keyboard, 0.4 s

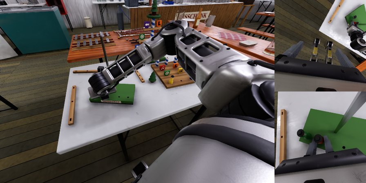R -179 399 380, -25 81 53, 91 0 42, 24. L -306 96 120, 0 100 0, 79 0 61, 110. Base. Head -38 45. Camera 451, 0 71 71, 100 0 0

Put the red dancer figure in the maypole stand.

R> f3 x10
